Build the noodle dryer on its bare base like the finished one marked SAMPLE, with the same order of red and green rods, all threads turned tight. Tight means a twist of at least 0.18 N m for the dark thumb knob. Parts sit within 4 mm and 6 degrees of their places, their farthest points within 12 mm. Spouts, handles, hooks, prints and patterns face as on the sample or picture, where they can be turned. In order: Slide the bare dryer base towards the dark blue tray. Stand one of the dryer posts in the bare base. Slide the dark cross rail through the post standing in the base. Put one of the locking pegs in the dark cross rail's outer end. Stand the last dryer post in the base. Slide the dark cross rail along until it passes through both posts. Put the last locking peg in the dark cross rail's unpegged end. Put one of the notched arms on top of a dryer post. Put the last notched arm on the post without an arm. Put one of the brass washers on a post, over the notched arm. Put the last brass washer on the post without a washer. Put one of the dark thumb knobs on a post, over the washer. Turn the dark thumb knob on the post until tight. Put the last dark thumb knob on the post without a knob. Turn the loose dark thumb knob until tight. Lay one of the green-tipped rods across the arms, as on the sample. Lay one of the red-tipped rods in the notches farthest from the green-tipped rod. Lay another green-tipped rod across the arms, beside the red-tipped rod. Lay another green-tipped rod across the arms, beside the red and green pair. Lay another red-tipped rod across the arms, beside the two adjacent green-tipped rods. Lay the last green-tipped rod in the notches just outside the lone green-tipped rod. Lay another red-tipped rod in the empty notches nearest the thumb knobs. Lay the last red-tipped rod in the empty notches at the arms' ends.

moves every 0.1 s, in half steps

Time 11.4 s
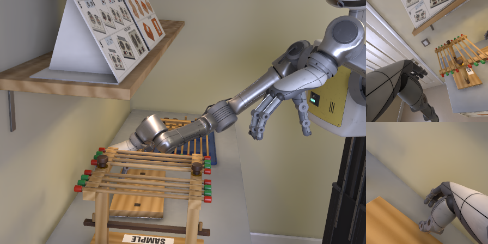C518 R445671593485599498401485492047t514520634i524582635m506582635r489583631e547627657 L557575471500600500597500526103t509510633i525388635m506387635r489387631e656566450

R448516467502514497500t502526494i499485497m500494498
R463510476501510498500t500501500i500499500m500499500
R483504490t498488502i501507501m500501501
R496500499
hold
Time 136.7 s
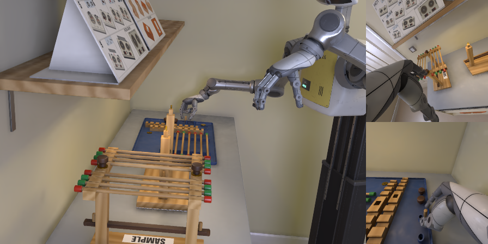C518 R516680818480587454408500539016t515528634i516573635m507547580r489543571e628623796 L568575527500600500596500527103t509510633i525388635m506387635r489387631e667566507

hold
R503498500
hold
Rt501504500i500499500
Rt501507500i500495500
hold
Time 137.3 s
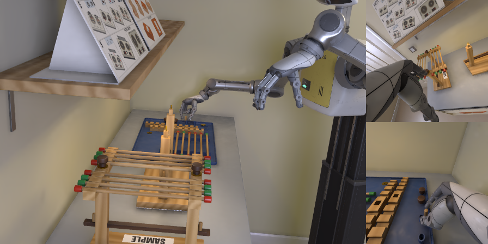C518 R516681818480587454408500539009t516533634i517570636m507547580r489543571e628624795 L568575527500600500596500527103t509510633i525388635m506387635r489387631e667566507

Rt501505500i500495500
Rt501505500i501495500
Ri501495500
Rt501505500i501495500
Rt501504500i500495500
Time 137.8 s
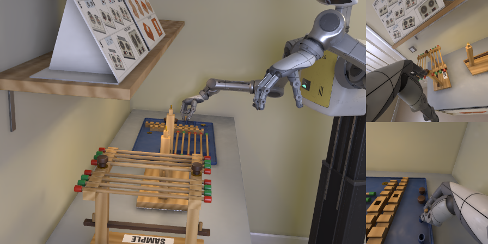C518 R516681818480587454408500539000t517539635i518563636m507547580r489543571e628624795 L568575527500600500596500527103t509510633i525388635m506387635r489387631e667566507

Rt501505500i500495500
Rt501506498i501494498
Rt502517493i503484493m500500497r500500497
Rt503527488i505475488
Rt503525489i504478489m500500496r500500497
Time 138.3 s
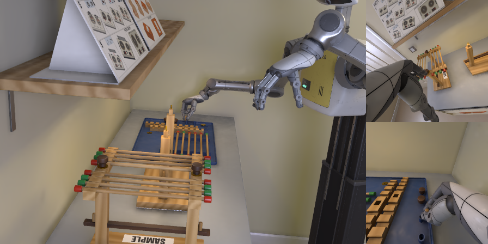C518 R516681818480587454408500539000t517542634i517560635m507547577r489543569e628623795 L568575527500600500596500527103t509510633i525388635m506387635r489387631e667566507

Rt501515494i502486494m500500497r500500497
Rt501510496i502490496m500500497r500500497
Rt500510496m500500497r500500497
Rt500511496m500500497r500501497
R503498500502500501500t500510497i501491497m500500497r500501497
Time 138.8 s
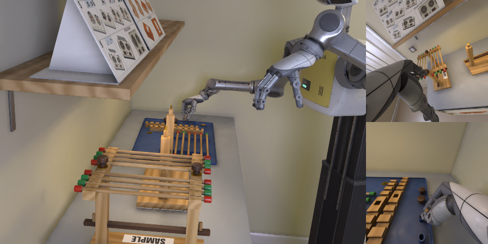C518 R516681818480587454408500539000t517541634i518560635m507547572r489544564e628624795 L568575527500600500596500527103t509510633i525388635m506387635r489387631e667566507

R505500496507500508500t500507498i501494498m500500497r500501497
R509498494514500515500t500505499i501496499m500500497r500501498
R509498494511500513500t500505499i501496499m500501498r500502499
Rt499504499m500501500r500501500
Rt500503499i500497499m500500501r500500501
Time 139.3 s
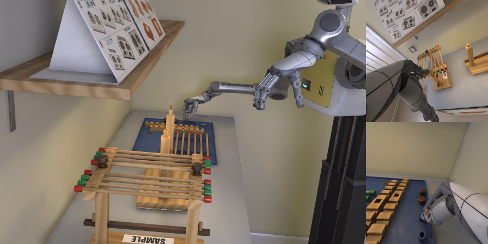C518 R517681817474588460408490539000t517541634i518562635m507548569r489546562e633626794 L568575527500600500596500527103t509510633i525388635m506387635r489387631e667566507

R500500500t500503499m500500502r500499502
Rt500503499m500499503r500499503
Rt499504499
Rt500502500i500498500m500500501r500500501
Rt500499500i501500500m500500498r500501498
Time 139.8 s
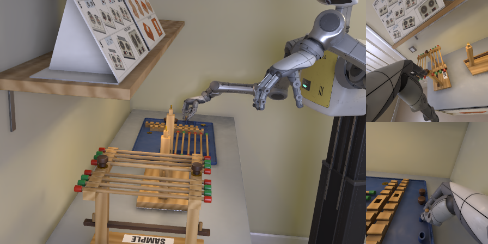C518 R517681817474588460408490539000t517540634i517562636m507547572r489545565e632626794 L568575527500600500596500527103t509510633i525388635m506387635r489387631e667566507

Ri500501500
Rm500500498
Rt500499500i499501500
Rt500498500i500502500
Rt499494500i499505500m500500501r500499501
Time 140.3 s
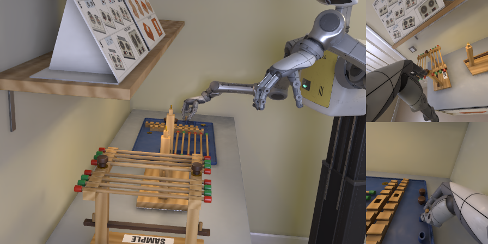C518 R516681817474588460408490539002t516538634i518564635m507547570r489546563e632626794 L568575527500600500596500527103t509510633i525388635m506387635r489387631e667566507

Rt499492500i499505500m500499503r500498504
Rt499495500i499504500m500498504r500499506
Rm500498505r500499506
hold
Rr500499502
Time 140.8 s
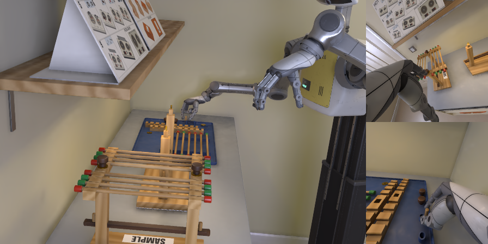C518 R516681817474588460408490539009t515532634i517569636m507545576r489544570e632626793 L568575527500600500596500527103t509510633i525388635m506387635r489387631e667566507

Rm500500502r500500502
Rr500500501
hold
Rm499501502
hold
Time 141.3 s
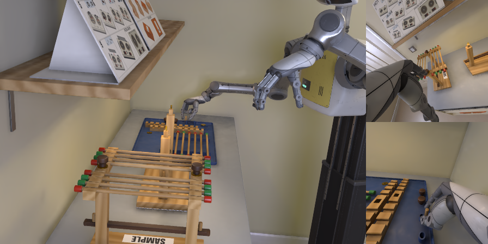C518 R516681817474588460408490539009t515532634i517569636m507545579r489543571e632626793 L568575527500600500596500527103t509510633i525388635m506387635r489387631e667566507

hold
Rm500501501
hold
Rm500501501
hold
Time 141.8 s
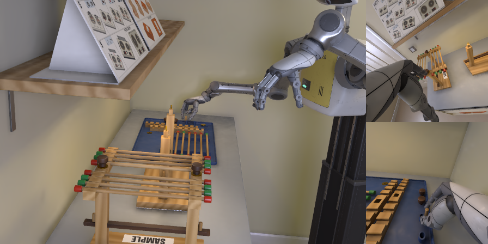C518 R516681817474588460408490539010t515532634i517569636m507547580r489543571e632626793 L568575527500600500596500527103t509510633i525388635m506387635r489387631e667566507

hold
hold
hold
R500498503495500496500
R499500504493500492500
R498500506492500491500
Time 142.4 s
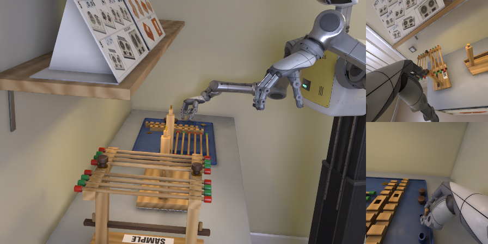C518 R516681818476587458408494539010t515532634i517569636m507547580r489543571e631625794 L568575527500600500596500527103t509510633i525388635m506387635r489387631e667566507

R500498507492500491500
R501496506495500494500
hold
hold
hold
Rt500503500i500496500
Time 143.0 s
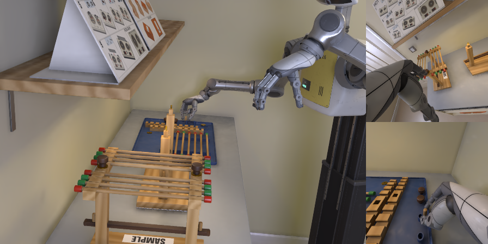C518 R516681818480587454408500539010t515532634i517569636m507547580r489543571e628623796 L568575527500600500596500527103t509510633i525388635m506387635r489387631e667566507

Rt501505500i500495500
Ri501494500
Rt501504500i501494500
Rt501504500i501494500
Ri500494500
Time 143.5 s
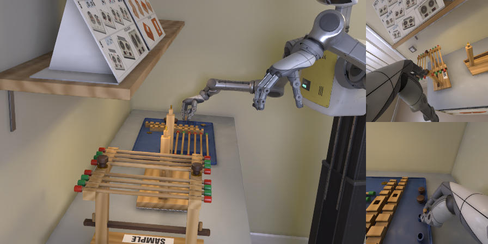C518 R516681818480587454408500539001t516537634i517562636m507547580r489543571e628623796 L568575527500600500596500527103t509510633i525388635m506387635r489387631e667566507

Rt501505498i501493497
Rt502516494i503484493m500500497r500500497
Rt503526489i505475487
Rt503528488i505474487m500500496r500500497
Rt503527488m500500497r500500497
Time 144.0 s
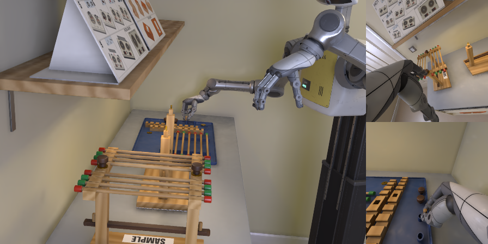C518 R516681818480587454408500539000t517539634i518559635m507547577r489543568e628623796 L568575527500600500596500527103t509510633i525388635m506387635r489387631e667566507

Rt503527489m500500497r500500497
Rt503527489m500500497r500500497
Rt503527489m500500497r500501497
Rt503527489m500500497r500501497
R501486498t503527489m500500497r500501497
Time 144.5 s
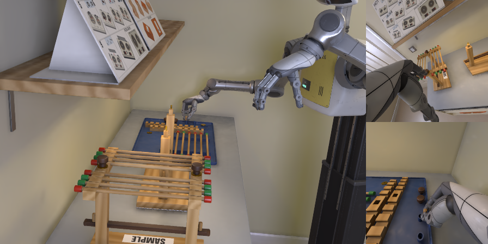C518 R516681818480587454408500539000t517539634i518559635m507547572r489544563e628623796 L568575527500600500596500527103t509510633i525388635m506387635r489387631e667566507

R501468498t503527489m500500497r500501498
R500450490500498500500t503527489m500500497r500501498
R498440472t503527489m500501497r500502499
R496446445500496500500t503527489
R491464414499494502500t503527489
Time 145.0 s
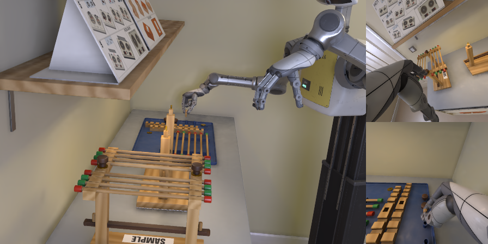C518 R515670813481587454407499538000t517539634i518559635m507548568r489547560e632620798 L568575527500600500596500527103t509510633i525388635m506387635r489387631e667566507

R489478393499492502500t502527489
R487484386499492502500t502527489
R487484386499492502500t502527489
R488484387499492502500t502527489
R488484387500492500500t502527489
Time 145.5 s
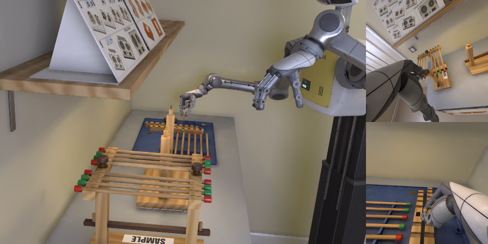C518 R512665784483587453405499531000t517539634i518559635m507548568r489547560e633627793 L568575527500600500596500527103t509510633i525388635m506387635r489387631e667566507

R487484389498492499500t502527489
R486484388497492500500t502527489
R487484386499492502500t502527488
R487482389499492502500t502527488
R487482389499492502500t502527489
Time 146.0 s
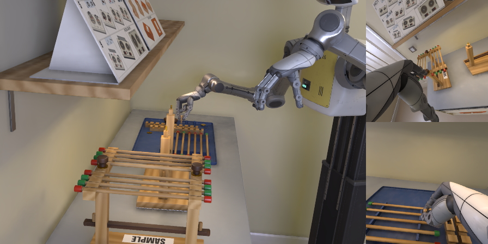C518 R508661754486587452403498525000t517539634i518559635m507548568r489547560e626635785 L568575527500600500596500527103t509510633i525388635m506387635r489387631e667566507

R487484389500492500500t502527489
R487484389500492500500t502527489
R487484389499492502500t502527489
R489484390499492502500t502527488
R490484389497492500500t502527488
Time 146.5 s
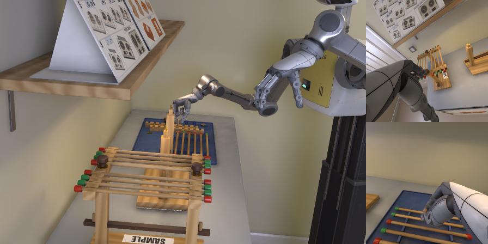C518 R504657724489587451402498518000t517539634i518559635m507548568r489547560e614643773 L568575527500600500596500527103t509510633i525388635m506387635r489387631e667566507

R487482389497492500500t502527489
R487482389500492500500t502527489
R487484389500492500500t502527489
R487484389499492502500t502527489
R487484389499492502500t502527488
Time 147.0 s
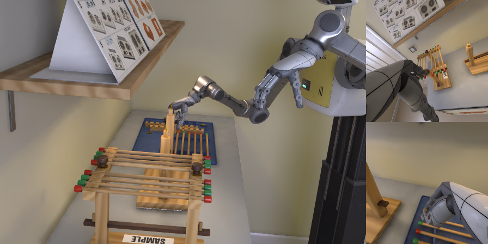C518 R501653694492586450401497511000t517539634i518559635m507548568r489547560e600648757 L568575527500600500596500527103t509510633i525388635m506387635r489387631e667566507

R489484390500492500500t502527488
R488484392500492500500t502527488
R487484396499492502500t502527489
R488486405499494502500t502526489
R492492422500496500500t502526489
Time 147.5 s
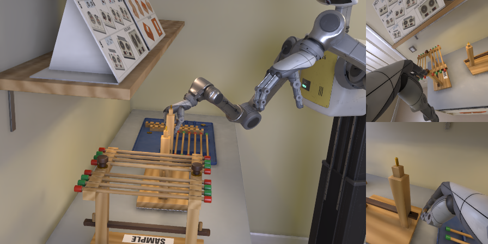C518 R497649666495586450400497505000t517539634i518559635m507548568r489547560e587649738 L568575527500600500596500527103t509510633i525388635m506387635r489387631e667566507

R497502443500496500500t502527489
R499506467t502527489
R499504487499500502500t502527489
Rt502527488
Rt502527488
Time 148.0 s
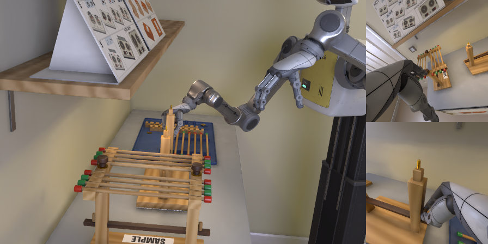C518 R496650657496587450400497503000t517539634i518559635m507548568r489547560e584649732 L568575527500600500596500527103t509510633i525388635m506387635r489387631e667566507

Rt502527488
Rt502527489
Rt502526489
Rt502527489
Rt502527488
Rt502527488
Rt502527488
Rt502527489
Rt502526489
R501498506t501526489
Rt501527488
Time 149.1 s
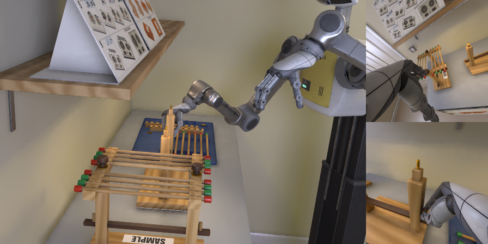C518 R496650657496587450400497503000t517539634i518559635m507548568r489547560e584649732 L568575527500600500596500527103t509510633i525388635m506387635r489387631e667566507

Rt501527488
R502500504t501527489
Rt501527489
Rt501527488
R501500498t501527488
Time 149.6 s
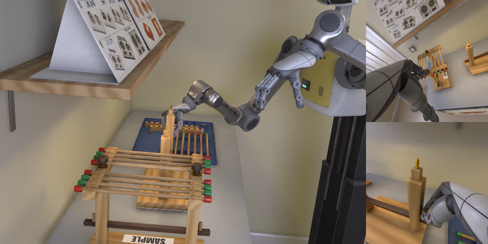C518 R496651657495587450400497503000t517539634i518559635m507548568r489547560e584650732 L568575527500600500596500527103t509510633i525388635m506387635r489387631e667566507

R501502496t501527488
R499502494502500501500t501527488
R499502494t501527489
R499502494t501527489
R501504496t501527488
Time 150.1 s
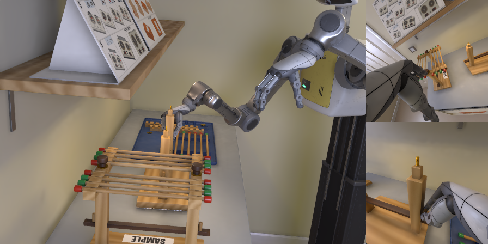C518 R496651655495587451400496503000t517539634i518559635m507548568r489547560e584650731 L568575527500600500596500527103t509510633i525388635m506387635r489387631e667566507

R501502498502502501500t501527488
Rt501527488
R500498503500500500500t501527488
Rt501527489
Rt501527489
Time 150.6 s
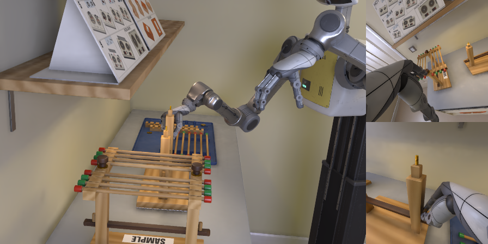C518 R495652655495587451400496504000t517539634i518559635m507548568r489547560e584650730 L568575527500600500596500527103t509510633i525388635m506387635r489387631e667566507

Rt501527488
Rt501527488
Rt501527488
Rt502531486i506470484
R500500500t503535483i507466481
R500504497t503536482i507465480
R501504498t503536482
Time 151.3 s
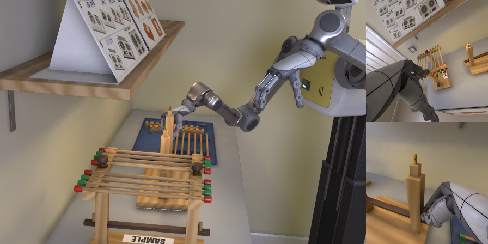C518 R495652654495587451400496504000t517539634i518559635m507548568r489547560e584650730 L568575527500600500596500527103t509510633i525388635m506387635r489387631e667566507

R503506500t503536482
R502506501t503536482
R502504501t503536482
R500504503t503536482
R500506503t503536482
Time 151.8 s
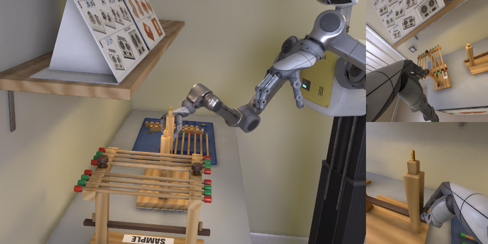C518 R495654654495587451400496504000t517540634i518559635m507548568r489547560e585650730 L568575527500600500596500527103t509510633i525388635m506387635r489387631e667566507

Rt503536482
Rt503536482
Rt503536482
Rt503536482
Rt503536482
R502504501t503536482
R502508501t503536482
R502510501501500498500t503536482
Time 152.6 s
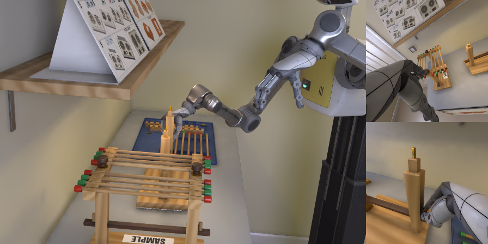C518 R495655654495587451400496504000t517540634i518559635m507548568r489547560e585650730 L568575527500600500596500527103t509510633i525388635m506387635r489387631e667566507

R500512500t503536482
R499512502t503536482i507465479
R500512503t503536482
R502514501t503536482
R502514501t503536482
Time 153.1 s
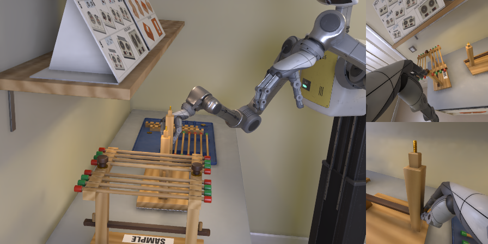C518 R495657654495587452400497504000t517540634i518559635m507548568r489547560e586651730 L568575527500600500596500527103t509510633i525388635m506387635r489387631e667566507

R502514501t503536482
R500512500t503536482
R500512500t503536482
Rt503536482
Rt503536482
Rt503536482
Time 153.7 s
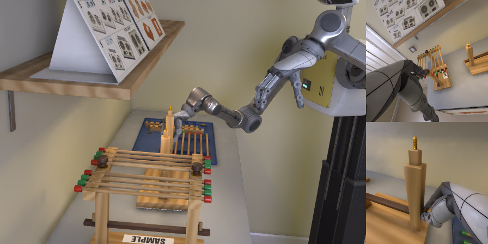C518 R495658655495587452400496504000t517540633i518559635m507548568r489547560e586651730 L568575527500600500596500527103t509510633i525388635m506387635r489387631e667566507

Rt502528488i505473486
R502506501t500510497i501490497
R502500501t500499500i500501500
R502498501
R503498502t500499500
R503486510i500501500
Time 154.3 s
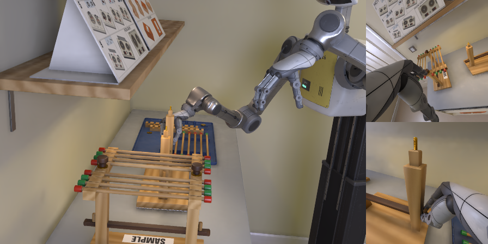C518 R495657655496588452400497504002t516537634i518561635m507548568r489547560e586651730 L568575527500600500596500527103t509510633i525388635m506387635r489387631e667566507

R503472517t500498500i500502500
R503464522t499494500i499507500m500499503r500499503
R505466521t499493500i499509500m500500505r500499506e485490517
R503480512t499496500i499507500m500497506r500499506
R501492506m500499507r500499505
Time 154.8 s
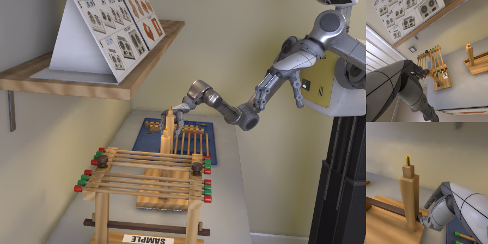C518 R496651658495588452400497504012t515531634i517570635m507546574r489546567e584649733 L568575527500600500596500527103t509510633i525388635m506387635r489387631e667566507

Rm500501504r500498504
Rm500501504r500498504
Rm500500502
Rt499496502i500506502m500499505r500500502
Rt497484503i501519503m499500521r500498514
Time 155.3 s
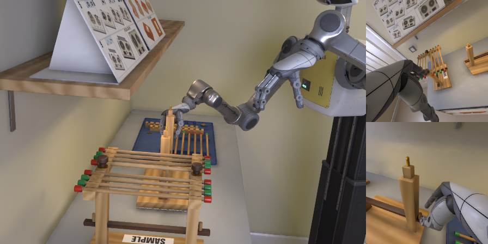C518 R496651658495588452400497504017t515528635i517575637m507546581r489543572e584649733 L568575527500600500596500527103t509510633i525388635m506387635r489387631e667566507

Rt495470501i504530501m497529548r498511542
Rt495467497i504530498m498552550r497542557
Rt496475496i507522496m500554530r497567542
Rt498487497m502534507r500550517
Ri503504499m502520501r503525500
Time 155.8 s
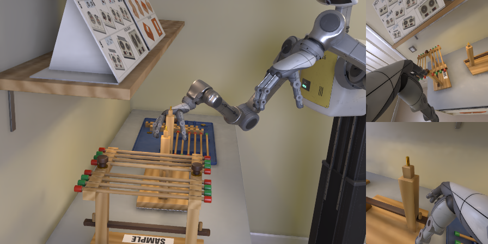C518 R496651658495588452400497504100t509490633i524608636m506604635r487604633e584649733 L568575527500600500596500527103t509510633i525388635m506387635r489387631e667566507

Rm501511500r502512498
hold
R501498506t501505501i500499500m500497500r500499499
R502502521502494504500t501508501i500495500m500493500r500492500
R504504542505486506500t502510500i500492500m500490500r500489500
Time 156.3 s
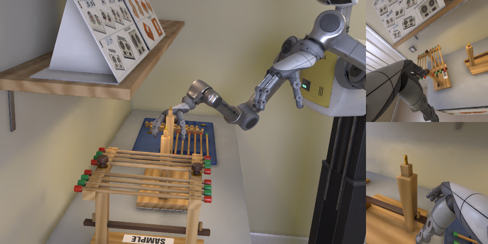C518 R496651661495588453400495501095t510496634i524608635m506607635r488606631e584649735 L568575527500600500596500527103t509510633i525388635m506387635r489387631e667566507

R502508568508480509500t502510500i500491500m500490500r500490500
R502512588513474509500t502510500i500491500m500489500r500490500
R501514600515470511500t502510500i500490500m500489500r500490500
R502516606515468513500t502511500i500490500m500489500r500489500
R502516608515468513500t502511500i500490500m500490500r500489500
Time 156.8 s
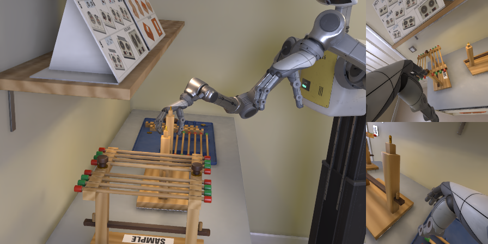C518 R496655685497593463404486474062t512513634i524592635m506589635r489588631e588642759 L568575527500600500596500527103t509510633i525388635m506387635r489387631e667566507

R504516610515466513500t502511500i500490500m500490500r500489500
R503514611516466512500t502510500i500489500m500489500r500489500
R504516610518468513500t501508500i500489500m500495500r500495500
R502516608515468513500t500501500i500495500m500495500r500496500
R502516608515468513500t500502500i500496500m500497500
